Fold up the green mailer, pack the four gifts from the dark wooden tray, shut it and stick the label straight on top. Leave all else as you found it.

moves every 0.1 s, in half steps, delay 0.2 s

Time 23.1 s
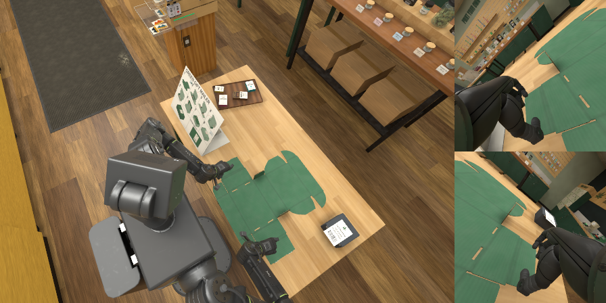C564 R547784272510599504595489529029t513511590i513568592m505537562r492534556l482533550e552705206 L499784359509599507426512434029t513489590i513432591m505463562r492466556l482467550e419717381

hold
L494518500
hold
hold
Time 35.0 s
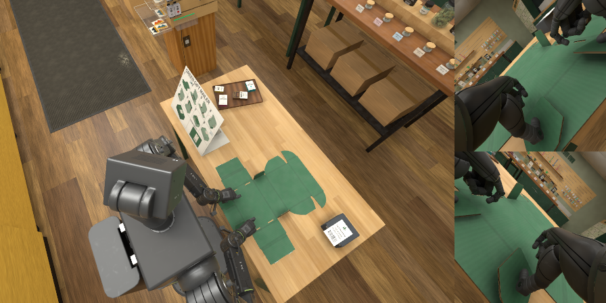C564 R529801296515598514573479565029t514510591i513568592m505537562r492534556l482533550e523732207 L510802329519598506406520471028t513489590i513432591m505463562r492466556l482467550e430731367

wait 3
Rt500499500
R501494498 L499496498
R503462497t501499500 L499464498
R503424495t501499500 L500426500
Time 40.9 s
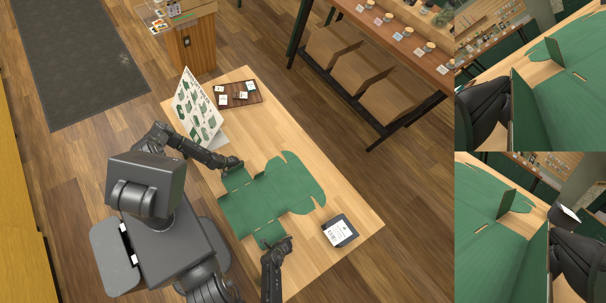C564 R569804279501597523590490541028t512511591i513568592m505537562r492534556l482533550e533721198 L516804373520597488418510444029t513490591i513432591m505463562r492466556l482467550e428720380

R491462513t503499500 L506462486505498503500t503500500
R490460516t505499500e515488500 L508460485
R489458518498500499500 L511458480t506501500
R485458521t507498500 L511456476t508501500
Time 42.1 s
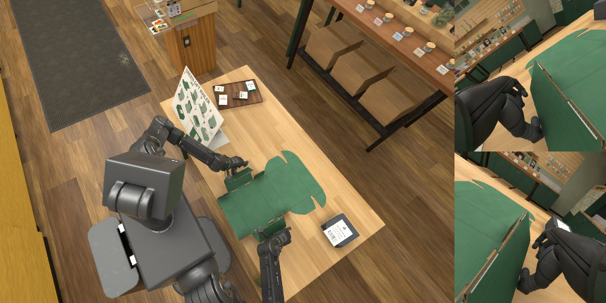C564 R565787286502598519590490542028t515512590i513568592m505537562r492534556l482533550e537718198 L520787366518598492418510444028t515488590i513432591m505463562r492466556l482467550e429716384

R530462434488498493500t503498499e516446462 L462460560512502507500t501502499
R522434449485494492500t497500500 L470434547515506508500t498501500
R517408466483490493500t494501500 L480408531516510510500t494500500
R512396478483488493500t493502500 L487396521516512510500t493499500
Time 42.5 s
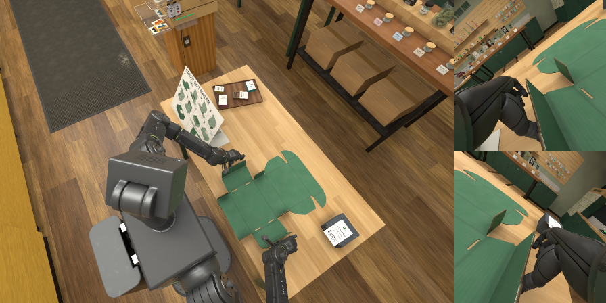C564 R571784276505599514590489543030t522509591i513568592m505537562r492534556l482533550e538712193 L515784375514599498417511445030t521490591i513432591m505463562r492466556l482467550e425711387

R507418488488490493500t495501500 L493418511511510507500t494499500
Rt497501500 L495452504507506504500
R497480497
hold
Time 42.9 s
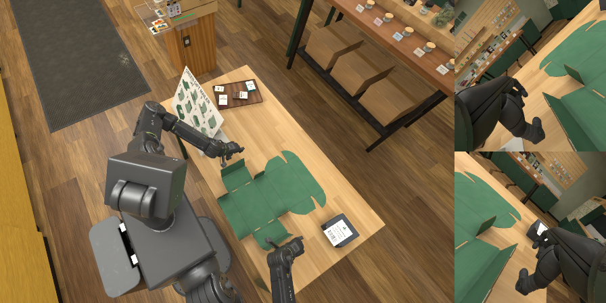C564 R573770273509599506587489548029t514511591i513568592m505537562r492534556l482533550e541703188 L513770379510599504414511450029t514490591i513432591m505463562r492466556l482467550e422702392

hold
hold
L498498499
hold
R498498499
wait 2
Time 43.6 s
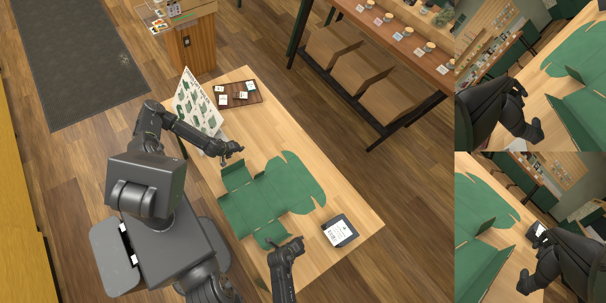C564 R573769273509599505586489549028t513511591i513568592m505537562r492534556l482533550e542701187 L513769379509599505413511451029t513489591i513432591m505463562r492466556l482467550e422701392

R498498499t500500501i500501502m500500501
Rt501497506i500506508m500501510r500499504l501499500
Rt502489512i502513513m499508527r499501521l502496510
Rt500483511i503517510m498531539r498523542l499508531
Rt500482507i504513505m498550533r496548542l495534540
Rt500489502i503506501m499545517r499554525l492556525
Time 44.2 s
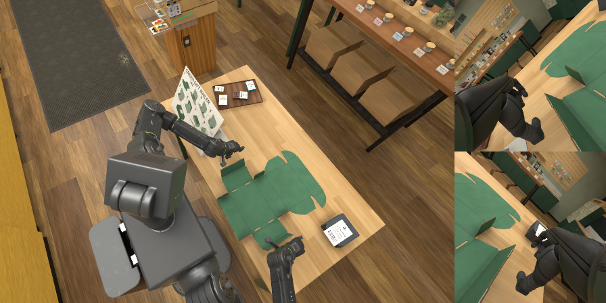C564 R573769273509599505586489549041t515505600i514578603m504539580r491532568l483530556e542701187 L513769379509599505413511451029t513489591i513432591m505463562r492466556l482467550e422701392

Rt499496500i502503500m500523503r500532508l494545508
Rt499498500m500510499r501515499l499524496
Rr500507499l501509496
Rl501505497
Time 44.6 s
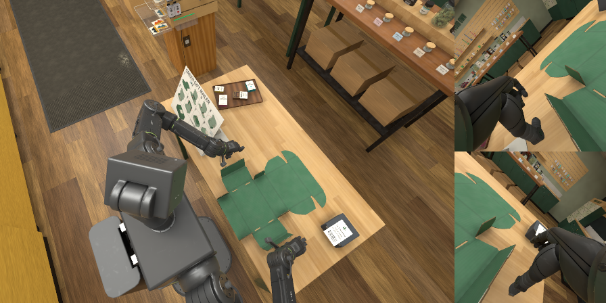C564 R573769273509599505586489549080t514491604i517588605m503586606r490584603l476581589e542701187 L513769379509599505413511451029t513489591i513432591m505463562r492466556l482467550e422701392

Rl500504498
Lt500500501i500500502m500500501
Lt501503506i501495508m500499510
Lt503510512i502487513m499488530
Lt501517512i505482511m499469540
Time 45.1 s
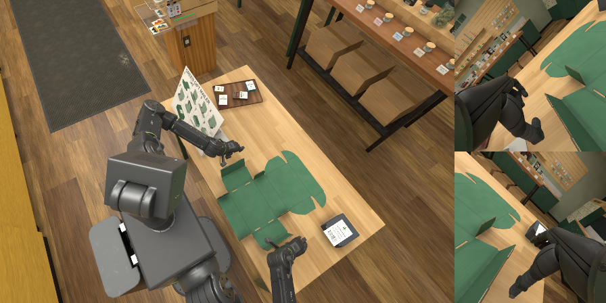C564 R573769273509599505586489549080t513489603i517588605m503589605r489590602l477587586e542701187 L513769379509599505413511451029t513490591i513432592m505463563r492466556l482467550e422701392

Lt499518506i506486505m500451532
Lt499512501m501461515
Lt498505499i503498500m501475502
Lm501489499
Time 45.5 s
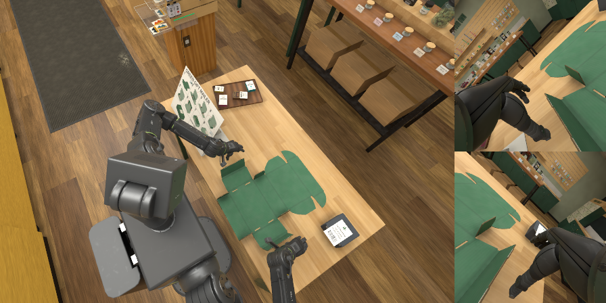C564 R573769273509599505586489549080t513489603i517588605m503589605r489590602l477588586e542701187 L513769379509599505413511451067t515505604i517413605m504437603r492466556l482467550e422701392

hold
hold
hold
hold
hold
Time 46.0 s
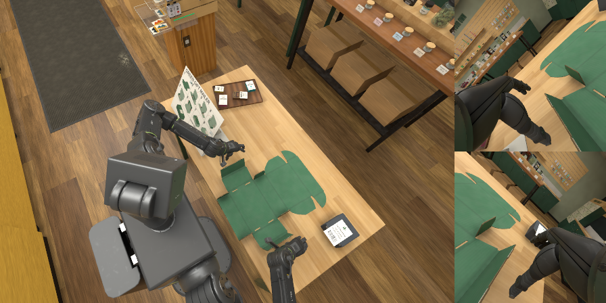C564 R573769273509599505586489549080t513489603i517588605m503589605r489590602l477588586e542701187 L513769379509599505413511451080t513510603i520411604m505410605r492466556l482467550e422701392

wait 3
R498498515499478502500t499505502i500497501m500497500r500497500l500498501 L493498477506520500500t500492501i500506501m500504500e499492504
R497500532498456507500t499511502i500491501m500491500r500491500l500494503 L485500457513542500500t500486501i500512501m500509500e493486506
R497500545498438509500t500513502i500488501m500488500r500489500l500492504 L480500439518558499500t500484501i500514501m500512500
R499498551498430509500m500488500r500489500 L475500432519564501500t500486500i500512500m500512500
R499496552498428509500t500506500m500488500r500489500l500494503 L475500430521566500500t500488500i500512500m500512500
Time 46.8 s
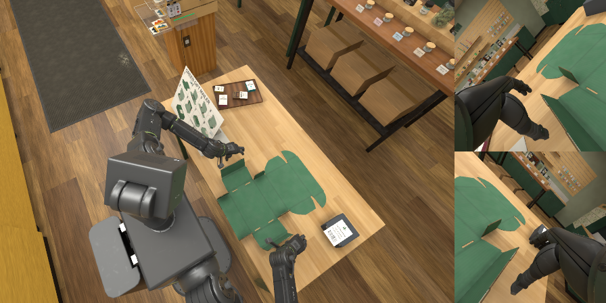C564 R572769275506600505579492560075t512495604i517582606m503584605r489584602l477584588e543701188 L512769376510599508408512463070t513501604i520420605m505416605r492466556l482467550e422700393

R499496552498426509500i500495499m500488500r500489500l500491502 L475500430521566500500t500493500i500510500m500512500
R497496553499426511500t500502498i500491499m500493500r500490500l500490502 L475500430520568498500t500495500i500505500m500505500
R498496555501426510500t500502498i500490500m500495500r500495500e556464562 L475500430518568499500t500498500i500503500m500505500
R500496554501428510500t500507499i500497500m500497500r500497500l500495500 L475500430519568501500t500497500m500501500
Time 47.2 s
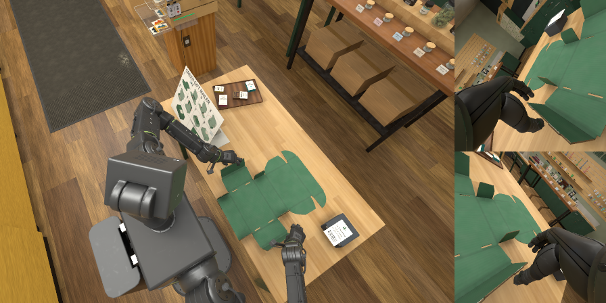C564 R572769284499600504550497586054t512504606i517573606m503569605r489570602l477574592e548698192 L508769365514598515401515499043t513488604i520433605m505431605r492466556l482467550e420698393

R502496554500428508500t500502500i500498500 L475498430519566501500t500491499i500505499m500504499r500500498l501500498
R502496554498428509500t501515499i500492499m500495499 L475498430520566498500t499500500i500501500m500501500r500499500l501500500
R500496554498428509500t500503500i500498500m500499500 L475500430520566498500t500502500m500502500r500500501
R496494557501426510500t500508500i500496500m500498500 L475500430520568498500r500500501l500500501
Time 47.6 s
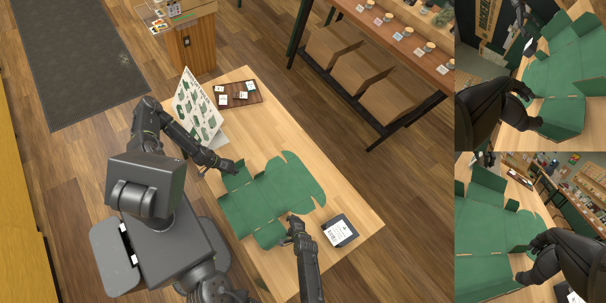C564 R572769292492600502513499599045t513509604i517566606m503565605r490566602l477567592e556693202 L505769354521596520408513536034t513482604i520437605m505434605r492466555l482467550e419697393

R494494556501426510500t500499500i500503500m500502500 L473500433519566501500i500499500
R493498554501430510500t500499500 L475502437519562501500
R494504550500436508500 L478506442516558499500
R494512542500448508500 L481516451515548500500
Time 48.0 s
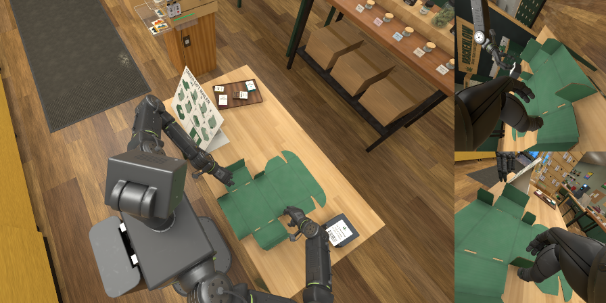C564 R572769301487599496474500597035t513515604i517563605m503564605r490566602l477567592e560695216 L501769344529593521427507568038t513486604i520436605m505435605r492466556l482467550e422696394

R495520531502458506500 L486524460511538501500e539504505
R496530520501472504500 L490532474506526500500
R497540509 L493540483504516501500
R497546503500492500500 L495546491
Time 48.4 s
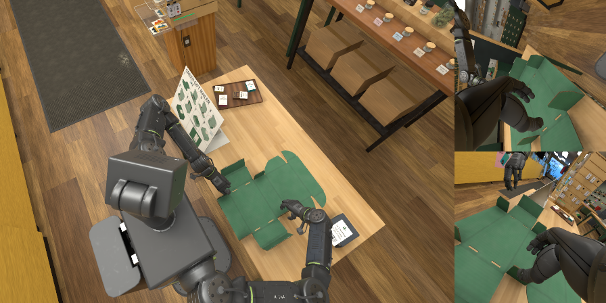C564 R571771307485599492448498585038t513514604i517565605m503565605r490566602l477567592e561700230 L499771336535592521447501585038t513486604i520435605m505435605r492466556l482467550e426696395

R498548499 L496548493
R498534499 L497536497
R498520499
hold
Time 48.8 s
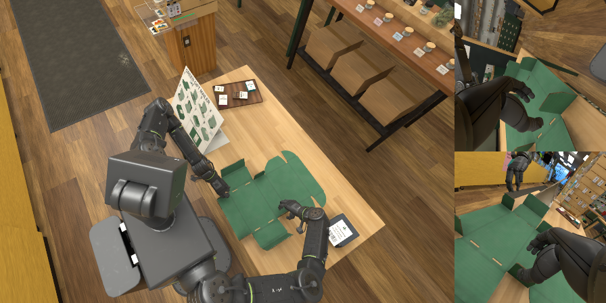C564 R571778308484598492443498582038t513514604i517565605m503565605r490566602l477567592e559704237 L499779335535591520451500587038t513486604i520435605m505435605r492466556l482467550e430699394

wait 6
L497498497
hold
hold
hold
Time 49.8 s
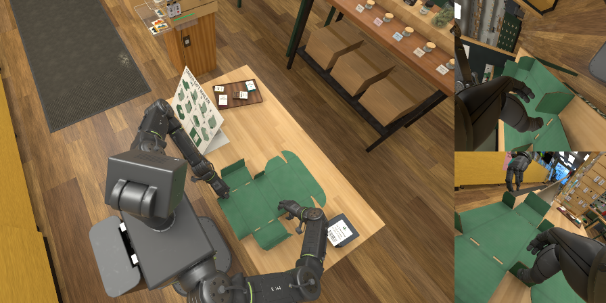C564 R571780308485598492443498582038t513514604i517565605m503565605r490566602l477567592e558705238 L499780335535591520451500587038t513486604i520435605m505435605r492466556l482467550e430701393

R500514500t500503500i500498500m500498500r500497500l500497500 L499516498t500497500i500503500m500502500
R500532500t500505500i500495500m500495500r500495500l500495500 L500532500t500495500i500505500m500505500
R501546502r500495500l500495500 L502546499i500505500
R500548500t500504500i500495500m500495500r500494500l500495500 L502548499t500496500i500505500m500505500
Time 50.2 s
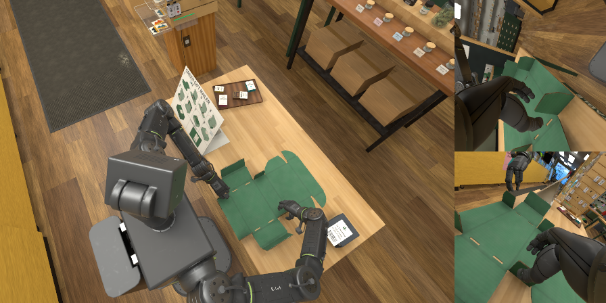C564 R571781308485598492443498582037t513515604i517564605m503564605r490565602l477566592e558705238 L498781335535591520451500587036t513485604i520437605m505436605r492466556l482467550e430701393

R500536500t500504500i500496500m500495500r500494500l500495500 L499536498t500496500i500505500m500505500
Ri500496500r500494500l500495500e496504520 Li500505500m500505500
Rt500504500i500496500m500496500r500494500l500495500 Lt500497500i500505500m500505500
Rt500504500i500495500m500496500r500494500l500495500 Lt500496500i500505500m500505500
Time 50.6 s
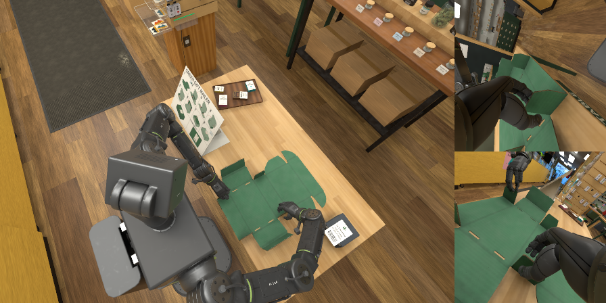C564 R571788309484598492443498582025t513520604i517558605m503558605r490558603l476559592e555709243 L499788335535591520451500587024t513480604i520443605m505443605r492466556l482467550e431705391

Rt500504500i500495500m500496500r500494500l500495500 Lt500496500i500505500m500505500
Rt500504500i500495500m500495500r500494500l501495500 Lt500496500i500505500m500505500
Rt500504500i500495500m500495500r500494500l501495500 Lt500496500i500505500m500505500
Rt500504500i500495500m500495500r500494500l500495500 Lt500496500i500505500m500505500
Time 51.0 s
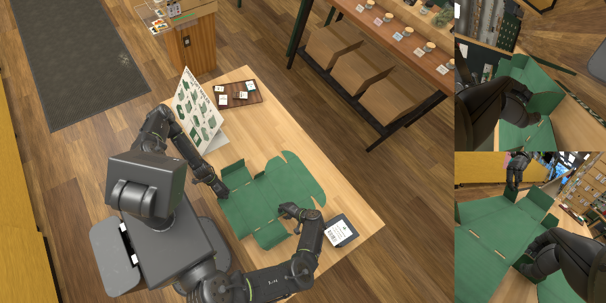C564 R571789308485598492443498582016t513524604i517552605m503553605r490550603l476553592e555709244 L499789335535591520451500587014t513476604i520449605m505448605r492466556l482467550e431706391

Rt500505500i500495500m500495500r500494499l500495500 Lt500496500i500506500m500505500
Rt499505500i500495500m500495500l500495500 Lt500496500i500506500m500505500
Rt499505500i500495500m500495500l500496500 Lt500496500m500505500
Rt500505500i500496500m500495500l500497500 Lt500496500
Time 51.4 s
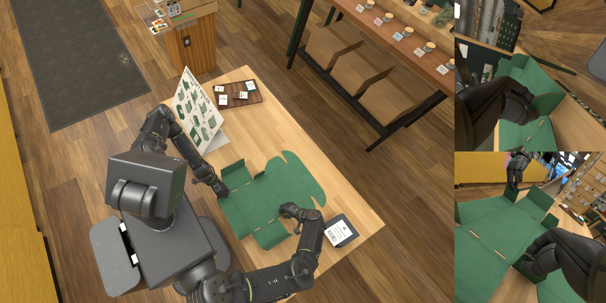C564 R571789308485598492443498582005t513529605i517547605m503547605r489543602l477547592e555709244 L499789335535591520451500587004t513472604i520455606m505454605r492466556l482467550e431706391

Rt501507497i500496498m500499499r500497500l500496500 Lt500494498i499505498m500503498
Rt502520491i499489495m501497497 Lt502480492i497511496m499508495r500500498l500500498
Rt504531482i499483491m501493495 Lt504469483i495516492m498514491
R498498499t505533480i499482490m501492495r501494497 Lt505466480i494517491m498515490r500500497l501500498
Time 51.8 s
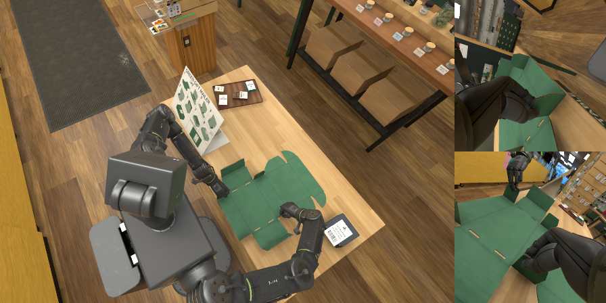C564 R571789308485598492443498582000t513531605i517544606m503544605r489542602l476543592e555709244 L499789335535591520451500587000t513470605i521458606m505458605r492466556l482467550e431706391

Rt504532481i499481490r502493497l500499500 Li493518490m498516490l501500498
Rt504531482m500492496 Lr500500498
Rr502493497 Lr500500498l500500498
Lr500500498l500500498
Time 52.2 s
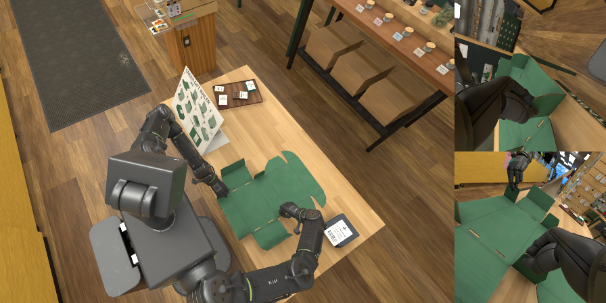C564 R571789309485598492443498582000t513534604i517544605m504543604r489542603l476541592e555709244 L499789335535591520451500587000t513468604i520458605m506458605r492466553l483467548e431706391

L499498498e488510493
Lr500500498l500499498e471518486
Le458528477
Le451532471
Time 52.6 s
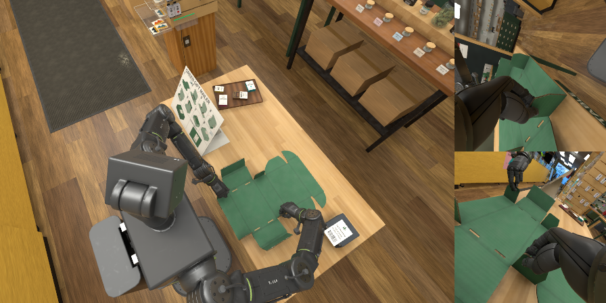C564 R571789309485598492443498582000t513534604i518544605m502543604r489541603l476541592e555709244 L499789335535591520451500587000t513468604i520458605m506458605r492467551l482467546e430706391

Lr500499498l500499498e450534465
Le449534461
L498500499e449536457
R498502499m502493497r502492496 L498502499e457532461
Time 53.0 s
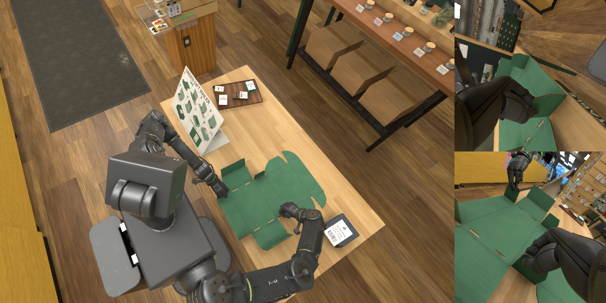C564 R571789308485598492443498582000t513534604i518544605m502543604r489541603l476541592e555709244 L499788335535592520451500587000t513468604i520458605m506458605r492466549l482466544e423711387

R497506497 L500506500r500499499
R497510497 L502508501
R496514495 L503512503
R492516494502500493500t503531482r500493496l501500500 L503512503
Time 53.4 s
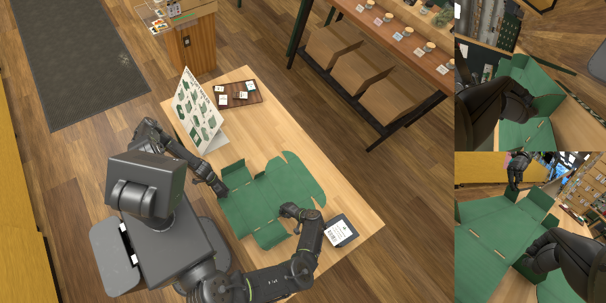C564 R571789308485598492443498582000t514534604i518543605m504543605r490541603l476541592e555709244 L499789335535591520451500587000t513468604i520459605m506458605r492465547l482465543e416716381

R487516491507500483500 L503512503
R483514486513500475500
R478512484516500470500t504532481m500493496r501495498
R476512482519500467500
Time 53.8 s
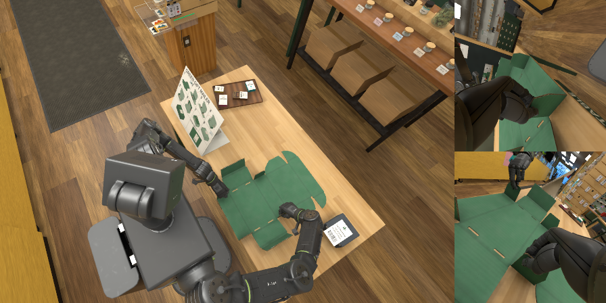C564 R571789309490599494443499582000t513534604i518543605m504543604r489541602l477541592e555709243 L499789335536591520451500587000t513468604i520459605m506458604r492465547l482465543e416716380

R476514482519500465500
R474516485519500465500
R474516485519500465500
R474518485519500467500e498492452
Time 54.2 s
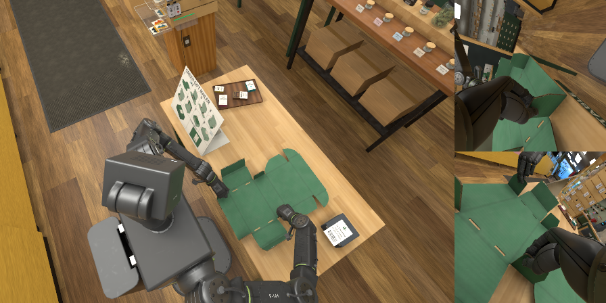C564 R569789307509600504443501582000t513534604i518543605m504543604r489541603l477541592e556708230 L499789335536591520451500587000t513468604i520459605m506458604r492465547l482465543e416716380

R476518484519500467500e497492457
R474518483517498472500
R472518483511498482500
R470520484
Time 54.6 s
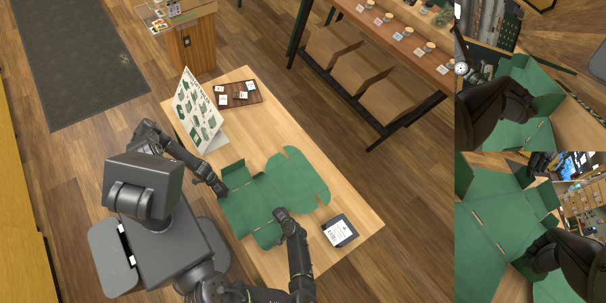C564 R566789305527595515444503583000t512534604i518543605m504543604r489542603l477541592e557706222 L499789335536591520451500587000t513468604i520459605m506459604r492465547l482465543e416716380

R472522483499500502500
R472524483495500510500
R472526483491500517500
R474530483486500523500
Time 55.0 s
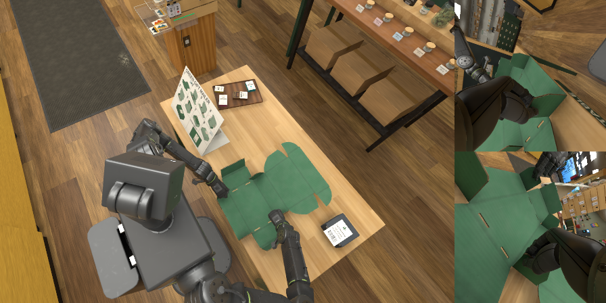C564 R562790304532593519444503582000t512534604i518543605m504543604r489541603l477541592e556706218 L499789335536591520451500587000t513468604i520459605m506458604r492465547l482465543e416716380

R476530484485500526500
R479532485483500528500r502494497l500498499
R481534487483500528500
R482538489484500530500
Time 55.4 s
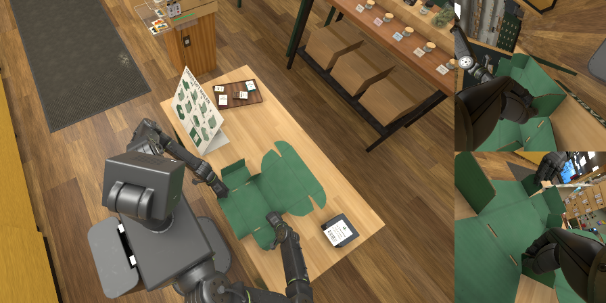C564 R558793301522597513443502582000t512534604i518544605m504543604r489541603l477541592e555706218 L499789335536591520451500587000t513468604i520459605m506458604r492465547l482465543e416716380

R484542490484502530500
R489542491487502525500
R492534494
R496526493t506532481r501495498 L506510505498500507500
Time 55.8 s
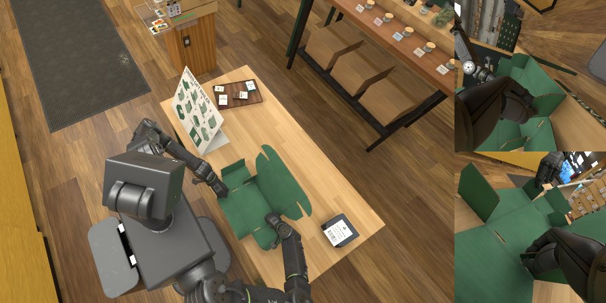C564 R556798300508600505443501582000t512534604i518544605m504543604r490541602l477540592e554710222 L499789335536591520451500587000t513468604i520459605m506458604r492465547l482465543e416716380

L513508509491500517500
L518504511484500530500
R499508496 L523502514480498537500
L524502516479498540500
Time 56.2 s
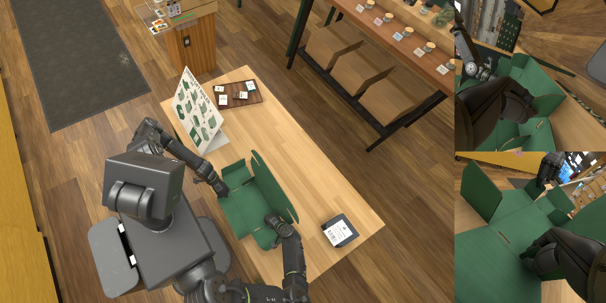C564 R555801299504600503443500582000t513534604i518544605m504543604r490541602l477540591e553712224 L500789335531593517451500587000t513468604i520459605m506458604r492465547l482465543e418716381

L526502515479500540500
L526504517479500540500
L526506517479500542500
L528506517480500537500
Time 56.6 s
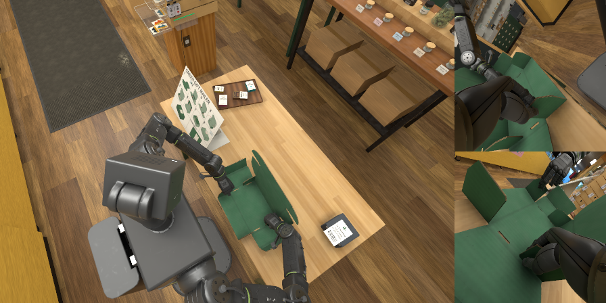C564 R555801299504600502443500582000t513534604i518544605m504543604r490541602l477540591e553712224 L502788336512599506451500587000t513468604i520459605m506459604r492465547l482465543e427714385

L528508517483500532500
L530508518485500521500
Ri498480489r500496498l501500500 L532510522486498510500
L532512522488498502500
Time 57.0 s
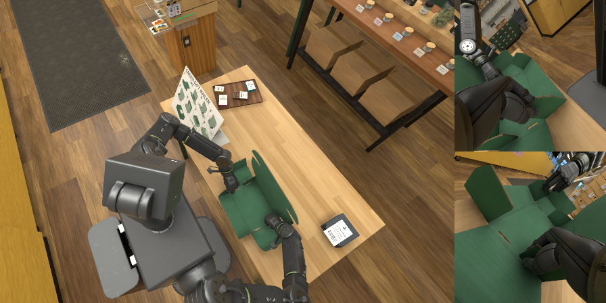C564 R555801299504600502443500582000t513534604i518544605m504543604r490541602l477540591e553712224 L505788338493600495451500587000t513468604i520459605m506459604r492465547l482465543e436714386

L532516524490496495500
L530520522490498488500
L529524520491498484500
R499504498 L527528519492498481500
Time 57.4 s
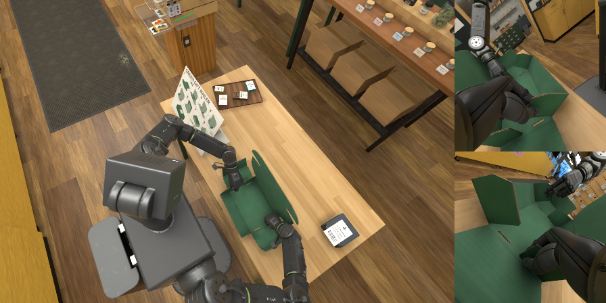C564 R555801299504600502443500582000t513534604i518544605m504543604r489541602l478540591e553712224 L510788341492599488450506586000t513467604i520459605m506458605r492465547l482465543e440715385

L525532520492498481500t504469482i493519490m497518488r499499500
R499502498 L522534516495498483500
L519536515498498486500
R499502496 L514538511499500490500
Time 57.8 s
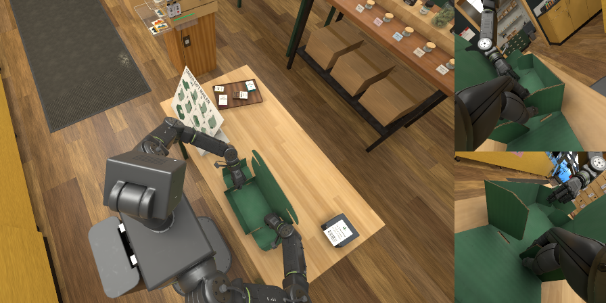C564 R555801299504600502443500582000t513534604i518544605m504543604r489541602l478540591e553712224 L515791344501598483450516585000t513466603i521458606m506457606r492464547l482465543e441718383

R499500496 L511538507
L506536505
L501530502t505470483m497519486
Rt504532481l500499500 L496524501
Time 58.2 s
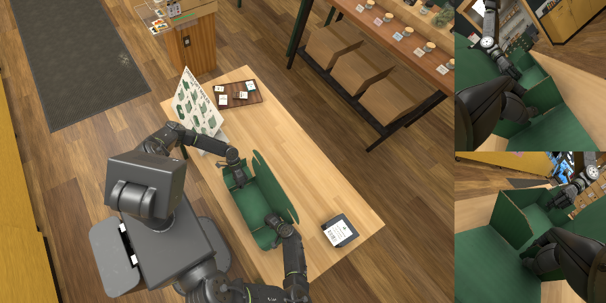C564 R555800299504600502443500582000t513534604i518544605m504543604r489541602l478540591e553712224 L518795346506598481451520585000t512466603i521458606m506457606r491464547l482465543e442721380

hold
Lt505469482i493519490m498517488
hold
hold
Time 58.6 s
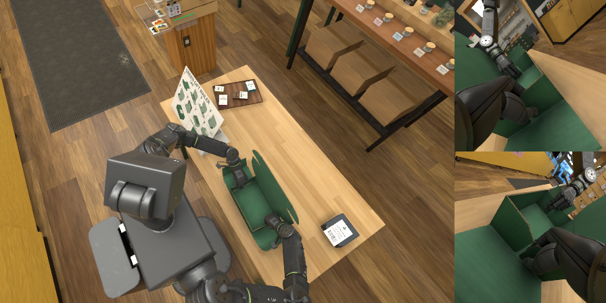C564 R555801299504600502443500582000t513534604i518544605m504543604r489541602l478540592e553712224 L519796346508598481451520585000t512466603i521458606m506457606r491464547l482465542e443722379

R498498501t501517492i499489495m500496498r501498499
R498496501t499500500i500499500m500499500r500500501l500501500
R500494500t500499500i500501500m500501500r500501500
R500490500t500499500i500502500m500502500r500502500
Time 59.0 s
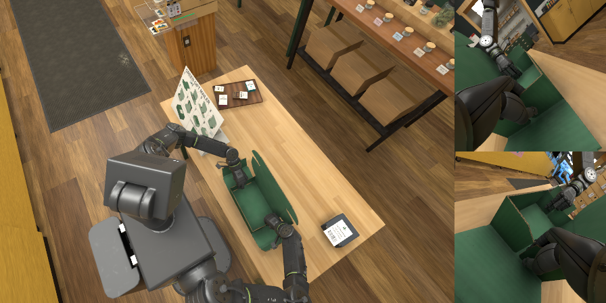C564 R555801299504600502443500582000t513533604i518544605m503543604r489541602l478540592e553712224 L519797346508598482451520585000t512466603i521458606m505457606r491464547l482465542e443722379

R498478499t500499500i500502500m500503500r500504500l500503500
R495460497t500498500i500503500m500503500r500503500l500503500e517470487
R491434497t500492500i500509500m500509501r500509500l499512500
R488412495t500487500i500514500m500512501r500519500l498518500
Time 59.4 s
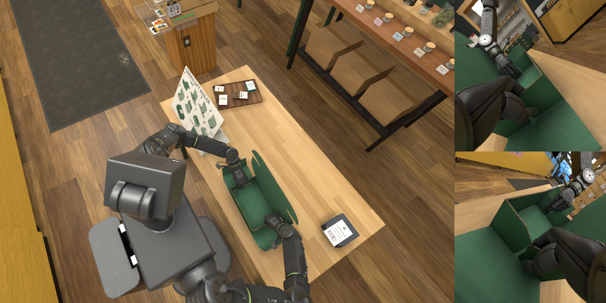C564 R555799299503600502443500582003t513531604i518547606m503545604r489544603l478542592e553711223 L519797346508598482451520585000t511466603i521458606m505457606r491464547l482465542e442722379

R486400494500502500500t500483500i500517500m500517501r500522500l500519500
R488398489501506502500t500481500i500518499m500519500r500521499l501520501
R492408481506518505500t500481500i500518499m500520500r501514500l500520499
R500422473511532507500t500487500i500513500r501512499l500513498
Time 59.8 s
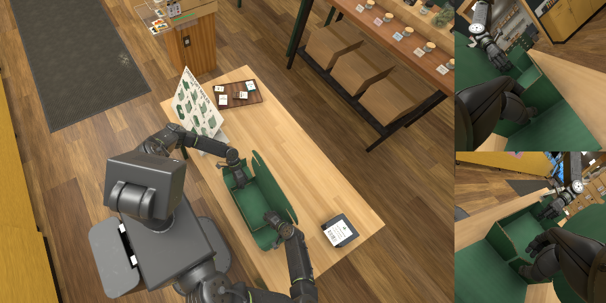C564 R553785298504600502444500583031t512517604i518562606m503560605r489564603l477561592e557703218 L519797346508598482451520585000t511466603i521458606m505457606r491464547l482465542e443722379

R509442460517552509500m500508500l500508497
R518460449524568511500e471466402
R524472441529580512500e459472399
R525478438531586514500e442490396
